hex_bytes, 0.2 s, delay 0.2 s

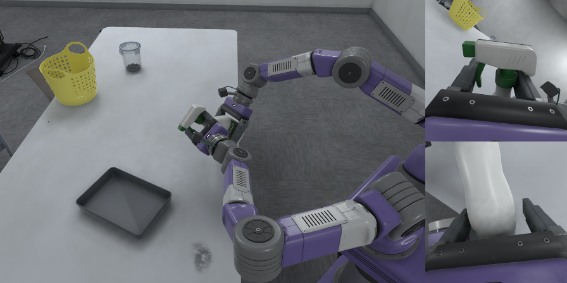R 39 741 852, -46 79 -41, -61 6 79, 94. L -56 639 804, -55 0 84, 66 -62 43, 65. Camera 817, 0 67 74, 100 0 0

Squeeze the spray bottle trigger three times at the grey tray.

8078027FA7F97F97FA6CF800800800800800800539
